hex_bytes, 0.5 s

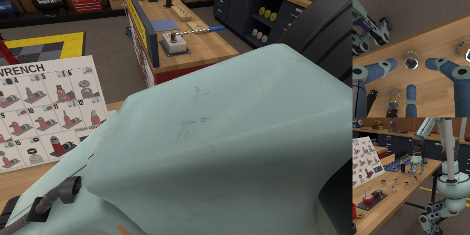R -182 502 30, 0 100 1, -84 -1 54, 52, tips 0 -34 147, 29 17 147, -30 17 146. Base. Camera 565, 0 75 66, 100 0 0

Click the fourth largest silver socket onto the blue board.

80C7FA86E800800800A17800800800800800800800800800800800800
